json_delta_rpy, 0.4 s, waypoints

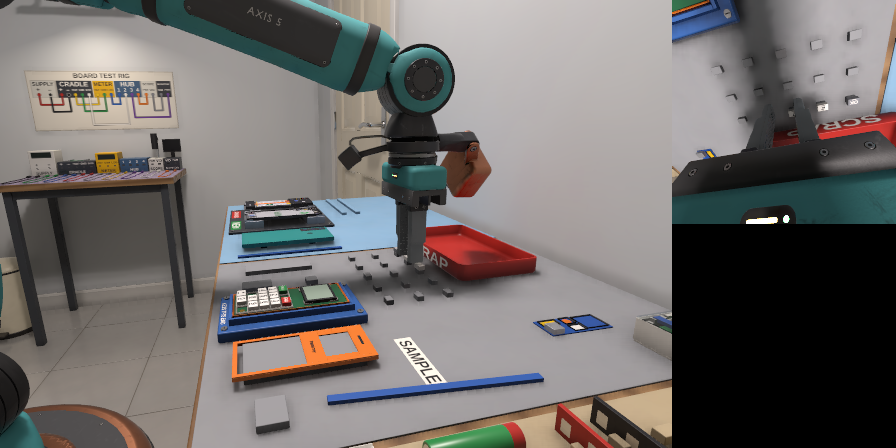R 715 -24 40, 0 -1 -100, -11 99 -1, 26. Camera 547 -539 211, 12 96 -24, 99 -13 -2

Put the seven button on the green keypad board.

{"arm": {"position": {"x": 18.8, "y": 11.4, "z": -6.3}, "rotation": {"roll": 0.3, "pitch": -0.3, "yaw": 0.0}}}
